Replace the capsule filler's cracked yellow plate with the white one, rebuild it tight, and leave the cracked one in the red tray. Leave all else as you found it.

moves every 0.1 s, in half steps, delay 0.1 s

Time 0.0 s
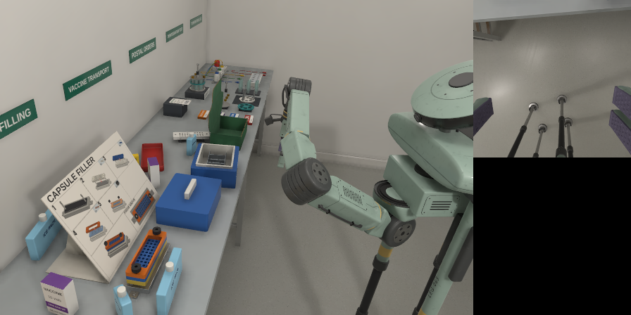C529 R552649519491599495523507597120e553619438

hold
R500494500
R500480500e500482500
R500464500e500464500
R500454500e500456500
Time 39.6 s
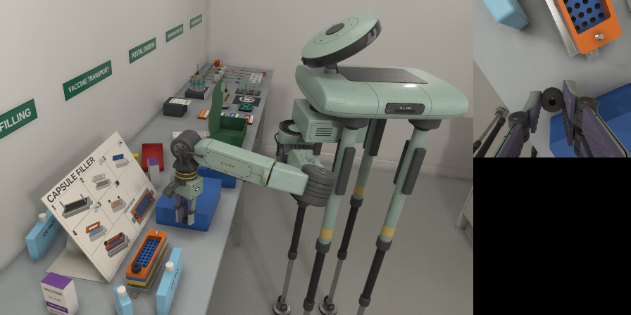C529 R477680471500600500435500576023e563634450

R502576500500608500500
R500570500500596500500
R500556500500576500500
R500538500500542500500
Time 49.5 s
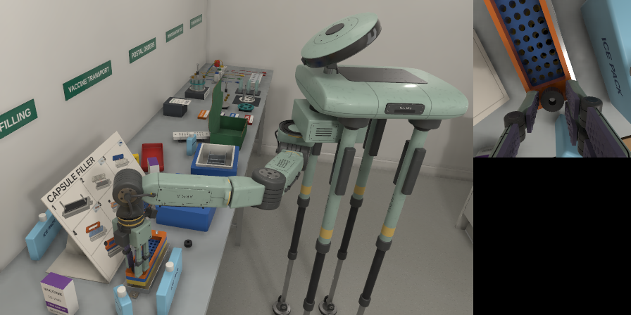C529 R447684427500600500593500462024e532637456

R500500500500382500500
R500500500500382500500
R500500500500382500500
R500500500500380500500
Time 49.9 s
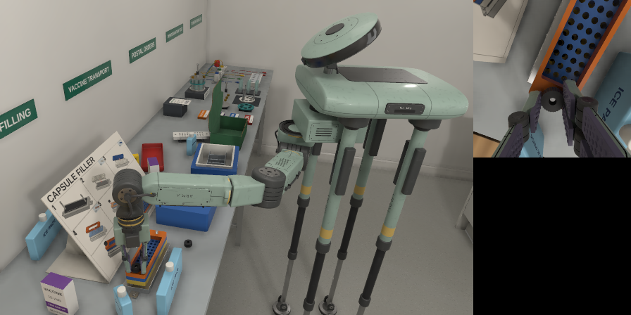C529 R447684427500600500587500549023e532636456

R500500502500384500500
R500500502500384500500
R500500502500382500500e502498500
R498500500498384500500
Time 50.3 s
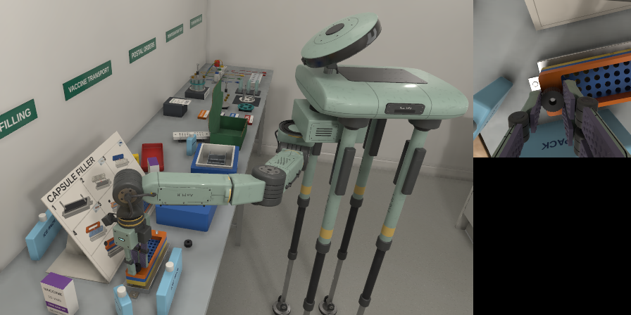C529 R447684427500600500517500598023e532635456

R498500500498380500500
R498500500498382500500
R498500500498384500500
R498500500498384500500
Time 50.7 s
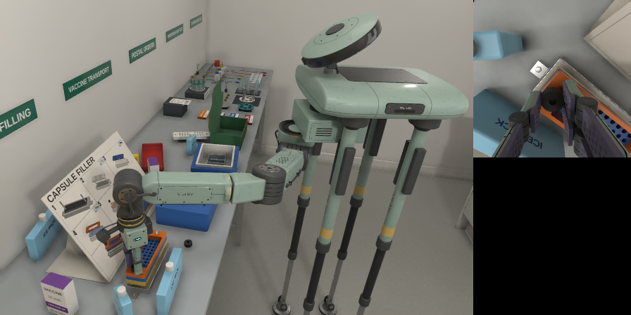C529 R447684427500600500433500574023e532633456

R498500500498382500500
R498500500498382500500
R498500498498382500500
R498500498500382500500
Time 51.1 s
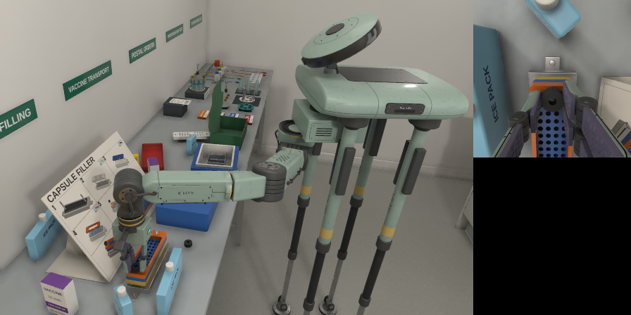C529 R447684428500600500400500495023e532631457

R498500498500382500500e498496502
R498500498500380500500
R500500498500384500500
R500500498500382500500
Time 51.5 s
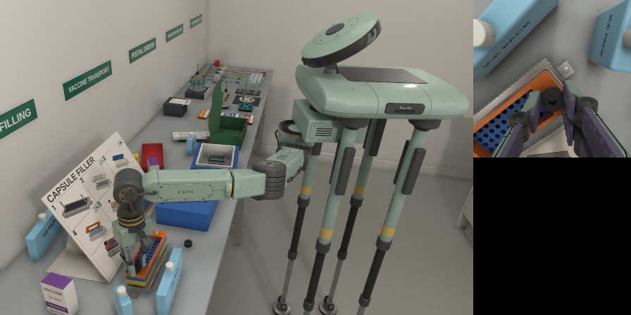C529 R447684428500600500441500419023e532630457

R500500498500390500500
R500500498500428500500
hold
hold
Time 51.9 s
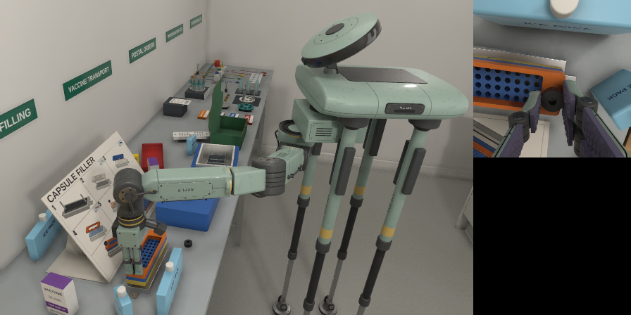C529 R447684428500600500502500400023e532628457

hold
R500500498500550500510
R500500498500600500509
R500500498500616500500
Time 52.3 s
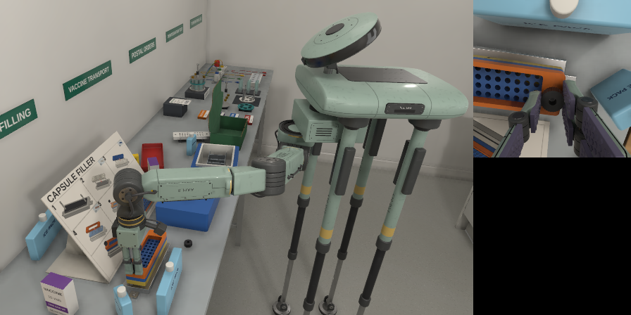C529 R447684427500600500477500403026e532629457

R500500500500618500500
R500500502498620500500
R500500502500618500500
R500500500500620500500
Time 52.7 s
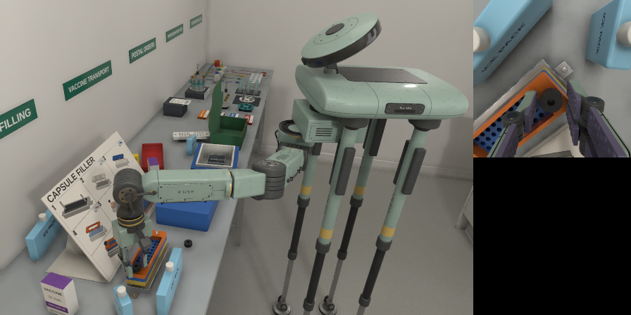C529 R447684427500600500409500458033e532631457

R500500500500616500500
R500500500500618500500
R500500500500620500500
R500500500500620500500
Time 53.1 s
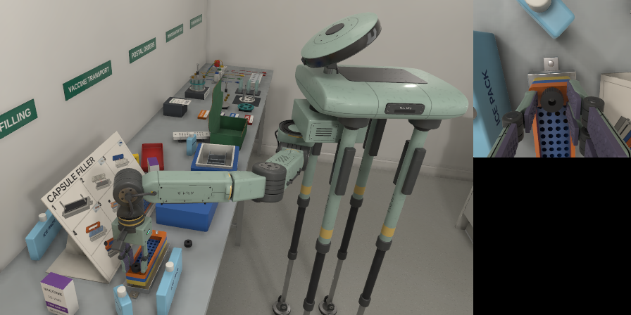C529 R447684427500600500410500544033e532633456

R500500500500618500500
R500500500500618500500
R500500500498620500500
R500500500500618500500
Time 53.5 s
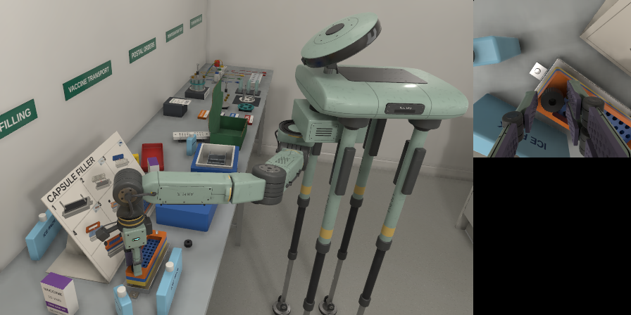C529 R447684427500600500478500598033e532634456

R500500500500618500500
R500502500500618500500
R500500500500620500500
R500500500500618500500
